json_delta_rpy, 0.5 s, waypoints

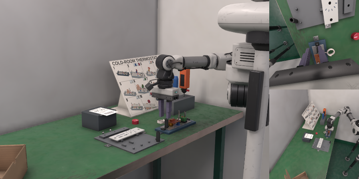R 578 31 884, -1 0 -100, 100 6 -1, 27. Base. Camera -295 1022 1284, 71 -67 -21, -68 -73 -1

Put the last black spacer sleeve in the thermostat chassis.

{"arm": {"position": {"x": -53.8, "y": 101.6, "z": -10.8}}, "base": {"forward": 0.0, "left": 0.1, "turn_left": 0.0}}
